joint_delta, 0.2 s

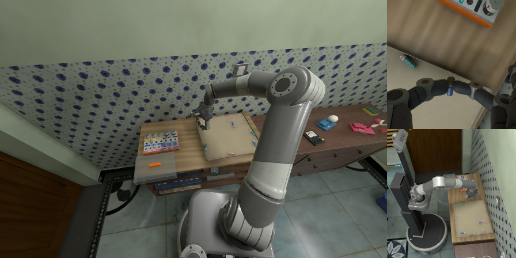R joints 23 41 45 100 -36 58 -24, 595 157 968, -4 20 -98, 81 59 9, 6, tips 0 -17 158, 30 106 171, 0 13 161, -30 106 171. Torso joints 789. Base. Camera 16 162 1652, 62 4 -78, 7 -100 0

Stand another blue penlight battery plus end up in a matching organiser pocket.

R488530530478527536477494t500503498i500500500m500495498r500500500 B500500500
